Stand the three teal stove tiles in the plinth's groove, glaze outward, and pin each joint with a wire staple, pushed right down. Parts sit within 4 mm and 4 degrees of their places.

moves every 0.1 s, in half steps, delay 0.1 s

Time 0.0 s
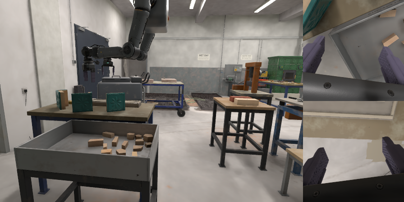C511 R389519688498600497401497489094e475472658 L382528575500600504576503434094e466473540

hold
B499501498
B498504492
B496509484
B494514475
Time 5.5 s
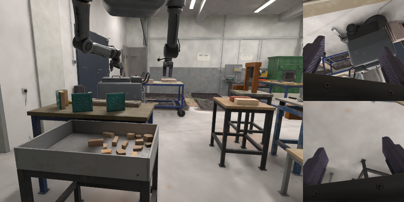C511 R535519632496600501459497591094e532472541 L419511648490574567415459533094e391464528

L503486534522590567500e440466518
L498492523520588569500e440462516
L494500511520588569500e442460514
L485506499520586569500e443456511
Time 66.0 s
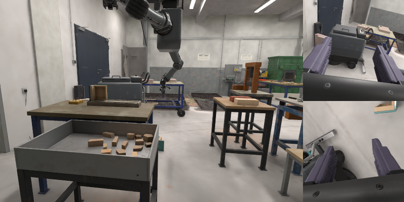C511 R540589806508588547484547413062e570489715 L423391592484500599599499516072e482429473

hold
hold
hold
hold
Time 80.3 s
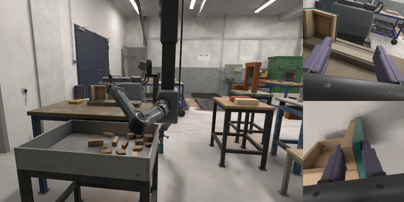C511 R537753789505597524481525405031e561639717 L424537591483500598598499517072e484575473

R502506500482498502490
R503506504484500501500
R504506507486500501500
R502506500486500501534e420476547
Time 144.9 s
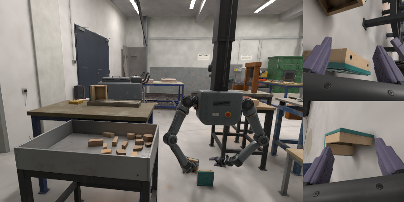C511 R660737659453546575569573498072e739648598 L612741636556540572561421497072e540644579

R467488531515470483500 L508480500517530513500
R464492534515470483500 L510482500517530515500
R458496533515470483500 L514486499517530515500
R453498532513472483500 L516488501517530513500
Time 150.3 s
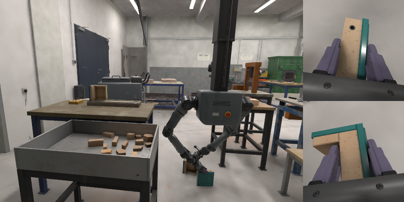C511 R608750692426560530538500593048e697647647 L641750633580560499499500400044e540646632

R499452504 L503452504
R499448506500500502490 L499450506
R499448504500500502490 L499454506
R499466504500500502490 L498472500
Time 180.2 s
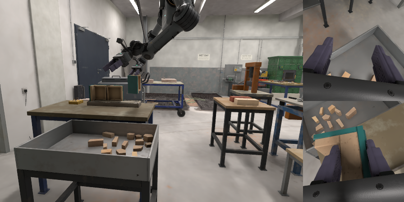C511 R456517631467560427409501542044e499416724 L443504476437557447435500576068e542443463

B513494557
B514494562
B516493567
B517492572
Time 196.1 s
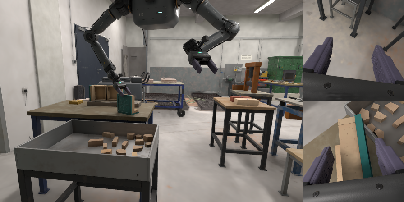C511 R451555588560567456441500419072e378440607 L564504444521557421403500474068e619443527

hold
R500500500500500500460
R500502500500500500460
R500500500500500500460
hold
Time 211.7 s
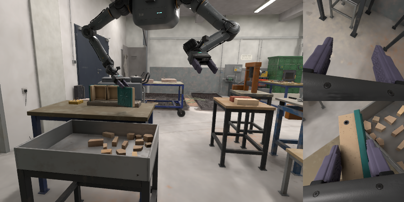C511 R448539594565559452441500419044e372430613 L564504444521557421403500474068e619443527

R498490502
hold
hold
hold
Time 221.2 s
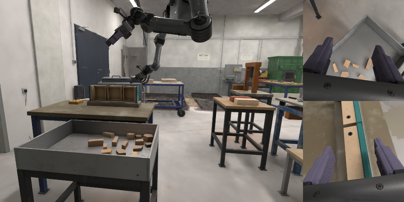C511 R449535668419558510512500599068e519431700 L445471477438571466453500588068e557457458

hold
B501500500
B506499503
R500500500 B515499508
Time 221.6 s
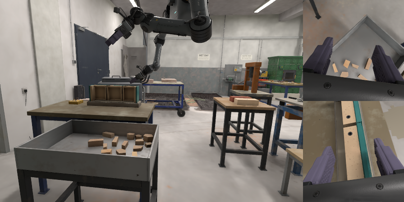C511 R449535668419558510512500599068e519431700 L445471477438571466453500588068e557457459

B527498513
B538498517
B547498521
B554497525
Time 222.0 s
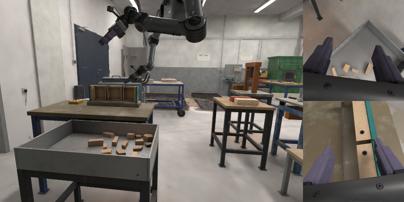C511 R432535662419558506508500600068e504431698 L436471472439570464449500586068e550457458

B560497528
B564497530
B566497531
B565497530
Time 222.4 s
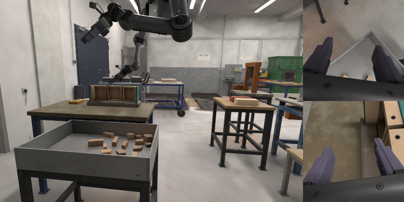C511 R402535650419558500500500600068e468431690 L421471460442570459443500582068e534457455

B562497529
B558497528
B553497525
B545498521
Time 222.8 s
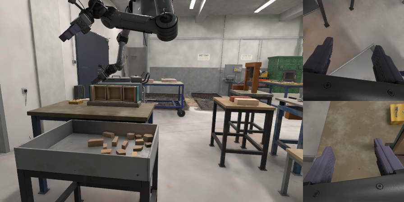C511 R364535631419558492490500600068e430431679 L402471444446570454435500576068e517457450

B535498516
B525499512
B515499507
hold
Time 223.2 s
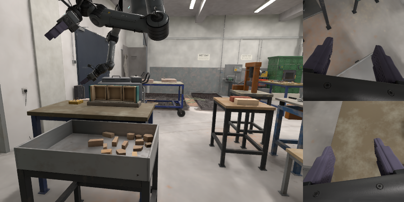C511 R347535620420558488486500599068e408431670 L393471435448570451431500573068e507457447

hold
hold
hold
hold
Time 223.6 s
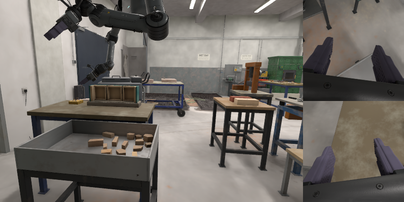C511 R348535620420558488486500599068e406431670 L393471435449570451431500572068e506457446

hold
R487494517499502496460
R471488536500504492500
R452480555502508487500
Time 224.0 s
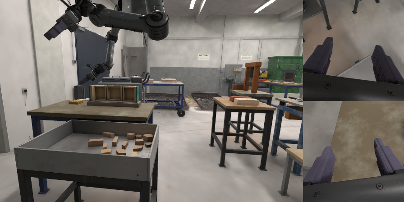C511 R347535621420559488486501599068e406430670 L393471435449570451431500572068e506457446

R445478564501510484500
R439474571500510482500
R438472576500510482500
R438474576500510482500
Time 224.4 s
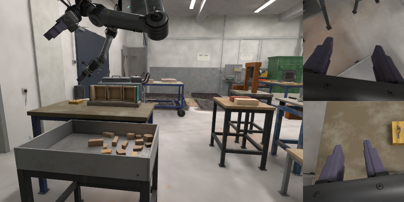C511 R333529637428569495494501600029e404418676 L393471435448570451431500572068e506457446

R438474576500510482500
R438474576500510482500
R438474576500510482500
R438474576500510482500
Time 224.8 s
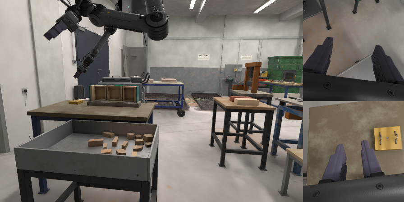C511 R319524654437578500502502600028e402409678 L393471435448570451431500572068e506457446

R439474573502510481500
R444476568502510481500
R449478559501508484500
R462482546500506488500
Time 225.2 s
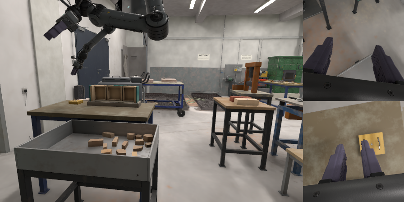C511 R307518670449586504509501600028e399408676 L393471435448570451431500572068e506457446

R476488531500506492500
R487494517
hold
hold
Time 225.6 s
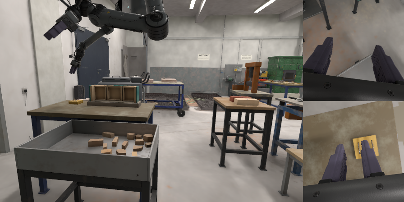C511 R302516676453588506512500599028e395410673 L393471435448570451431500572068e506457446

hold
R500504500 L500502500
R500510500e498506498 L500510500e500510500
R502520500e498516500 L500520500e500522500
R500528500e500528500 L500530500e500532500
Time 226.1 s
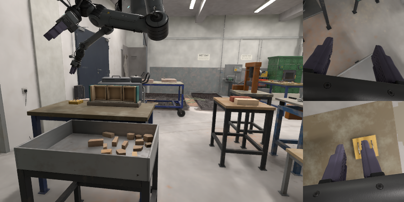C511 R302517676453588506513500599028e395410673 L393472435448570451431500572068e506457446

R500538502e500538500 L500538500e500536500
R500548500e497544496 L500546500e502540500
R500552500e497548496 L500552500e504540499
R500546498e500544498 L500546500e502540500
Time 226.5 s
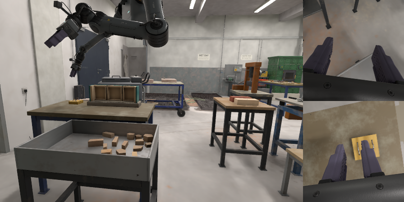C511 R302525676453588506513500599028e394418673 L393481435448570451431500572068e506465446

R500540498e500540500 L500540500e500540500
R500538500e500540500 L500538500e498540500
R500538500e500538502 L500536500e498540500
R502540500e500540500 L500538500e500540500
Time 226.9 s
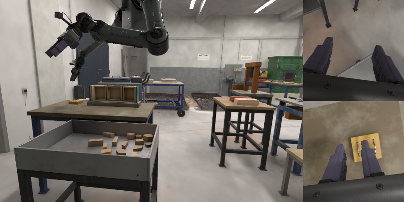C511 R302534676453588506513500599028e394428672 L393489435449570451431500572068e506474446

R500538500e500538500 L500538498e500540500
R500540500e500540500 L500542500e500540500
R500542500e500542500 L500542500e500540500
R500540500e500540500 L500540500e500540500
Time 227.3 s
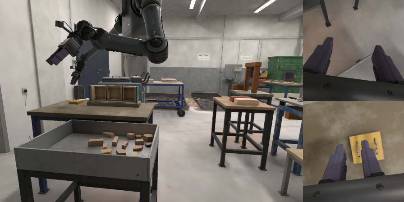C511 R302543676453588506513500599028e394436672 L393498435448570451431500572068e506483446

R500540500e500540500 L500540500e500540500
R500538500e500538502 L500538500e500540500
R500538500e500538502 L500536500e500540500
R500540500e500540500 L500540500e500540500
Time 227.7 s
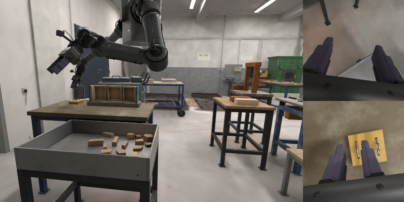C511 R302553676453588506513500599028e394445672 L393508435448570451431500572068e506492446

R500540500e500540500 L500540500e500540500
R500538500e500540500 L500538500e500540500
R500538500e500540500 L500540500e500540500
R500540500e500540500 L500540500e500540500
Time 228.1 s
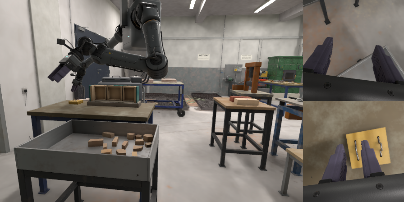C511 R302560676453588506513500599028e394454672 L393516435449570451431500572068e507500446

R500538500e500538500 L500538500e500540500
R500530500e503534504 L500530500e498540498
R500522500e503526505 L500522500e496534499
Le498518500
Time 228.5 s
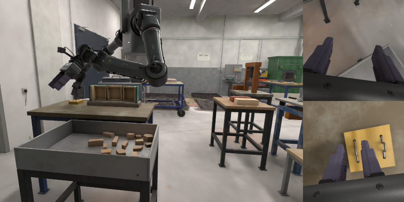C511 R302569676453588506513500599028e395462673 L393525435448570451431500572068e506509446

hold
L500502500
hold
hold
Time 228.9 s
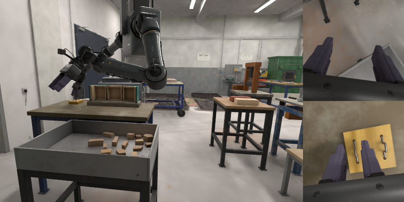C511 R302570676453588506513500599028e395464673 L393526435448570451431500572068e506511446

R500504500
R500518500
R500532500 L500500500
R500538498
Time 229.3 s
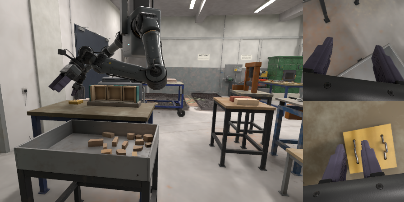C511 R302572676453588506513500599028e394465672 L393526435448570451431500572068e506511446

R500538498
R498536500
R498530502
R500516500
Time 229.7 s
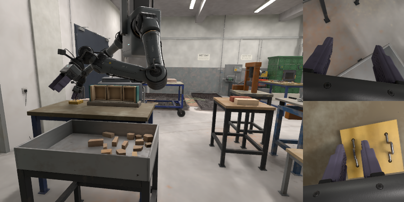C511 R302580676453588506513500599028e392471668 L393526435449570451431500572068e506511446

hold
hold
R498500500500500500472
hold
hold
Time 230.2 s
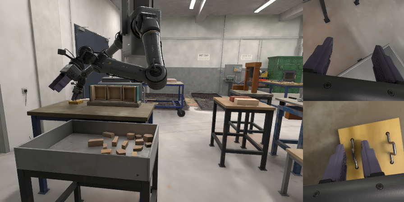C511 R301582676453588506513500599028e392472667 L393526435448570451431500572068e506511446

hold
hold
hold
R500498500
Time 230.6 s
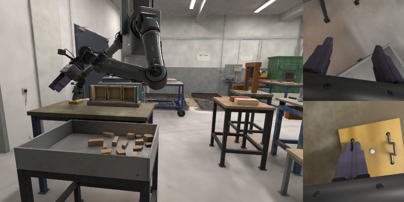C511 R301582676453588506513500599003e392472667 L393526435448570451431500572068e506511446

R500488500
R500476500
R500470502
R500468500
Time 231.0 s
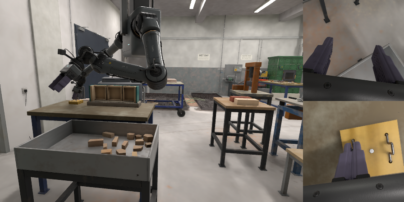C511 R301579676453588506513500599003e392470669 L393526435448570451431500572068e506511446

R500460500
R500454500
R500456500
R500464500
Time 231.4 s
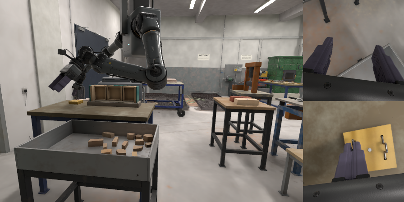C511 R301570676453588506512500599003e395464673 L393526435448570451431500572068e506511446

R500480500
hold
hold
hold
R516482499
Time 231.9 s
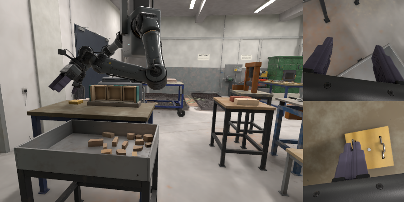C511 R301566676453588506513500599003e396461674 L393526435449570451431500572068e506511446

R535460499
R551442502
R562430502
R567422499
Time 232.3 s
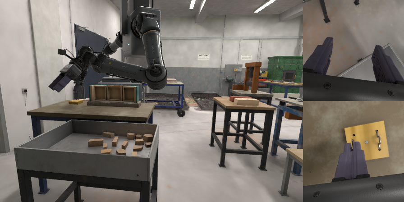C511 R308558676453588506513500599003e401453680 L393526435448570451431500572068e506512447

R569418498
R571420498
R573422500e569424519
R582434500498498498500e574428514
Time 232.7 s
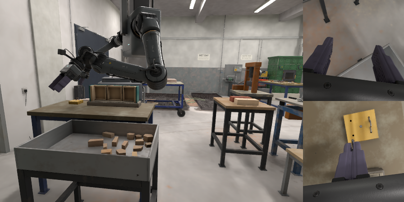C511 R323541675453588506513500599003e415435687 L393526435448570451431500572068e506512447

R594448500
R602468498
R606488497
R608496499
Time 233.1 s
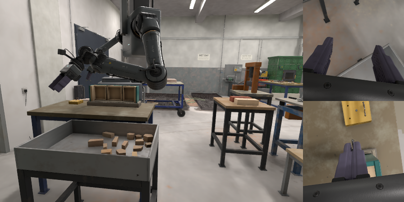C511 R340530675453588505512500599003e431419688 L393526435448570451431500572068e506512447

R608498499e567454489
R608500499e567460487
R606502499500498500500e562462484
R594500500e556466483
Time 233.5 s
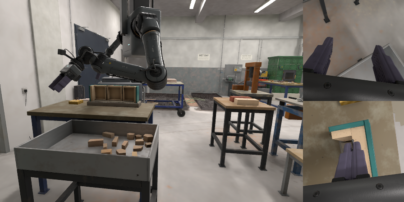C511 R364529674453588505512500599003e445408685 L393526435448570451431500572068e506512447

R579502498e546476485
R555510499
R533518500
R515524501
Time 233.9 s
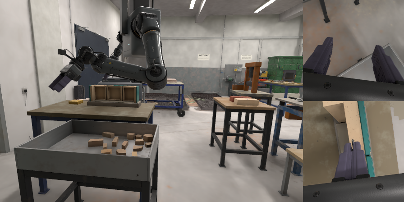C511 R385530674453588505511500599003e455403682 L393526435449570451431500572068e506512447

R504526501
R500518500
R500506500
hold
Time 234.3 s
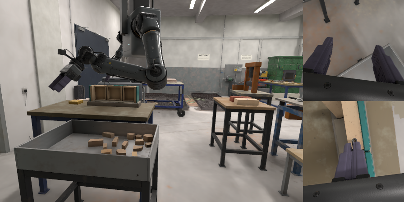C511 R387534674453588505511500599003e454406684 L393526435449570451431500572068e506511446

hold
R500500502
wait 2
R500502500
R500514500
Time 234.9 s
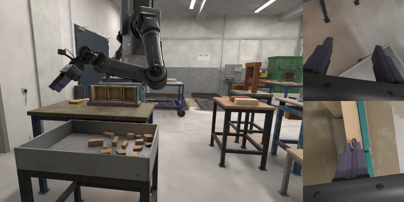C511 R387534674453588505511500599003e454406684 L393526435448570451431500572068e506511446

R500526500
R500528500
R502526500500500498500
R502526500
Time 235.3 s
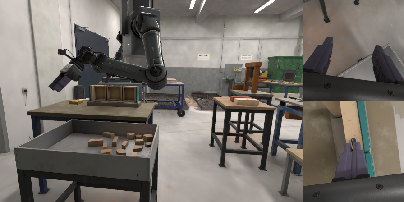C511 R387538674453588505511500599003e452409686 L393526435448570451431500572068e506511446

R502526500
R502524500
R502522500
hold
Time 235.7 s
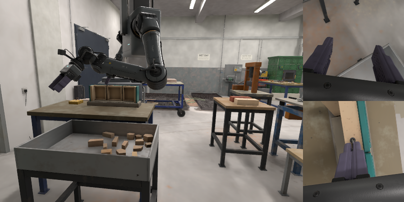C511 R387541674453588505511501599003e450411687 L393526435448570451431500572068e506511446

hold
R502516500
R502518500
R502520500
hold
